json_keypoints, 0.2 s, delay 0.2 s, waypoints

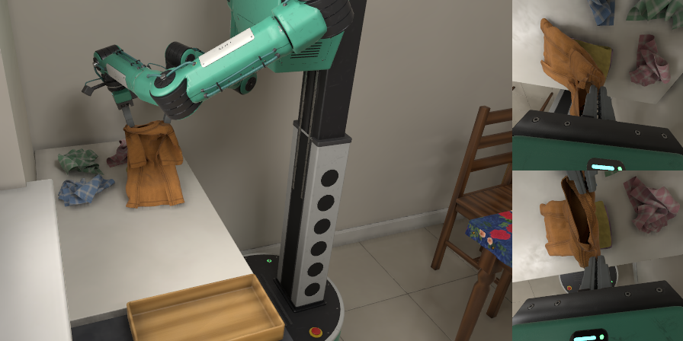R 347 -179 990, 21 -1 -98, -1 -100 1, 2. L 463 -184 987, -22 1 -98, 0 -100 -1, 3. Base. Camera 680 1265 1633, -36 -79 -49, -92 38 7
{"right": {"points": [321.0, -177.7, 1106.7, 346.8, -167.7, 989.5, 346.7, -189.6, 989.6]}, "left": {"points": [489.7, -184.7, 1104.0, 463.4, -195.2, 986.8, 463.3, -172.1, 987.1]}, "base": [0.0, 0.0, 0.000]}

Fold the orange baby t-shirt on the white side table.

{"right": {"points": [320.4, -182.9, 1111.3, 346.2, -172.9, 994.0, 346.0, -194.8, 994.2]}, "left": {"points": [488.6, -190.5, 1108.8, 462.7, -199.8, 991.5, 462.7, -177.6, 991.8]}, "base": [0.0, 0.4, 0.000]}
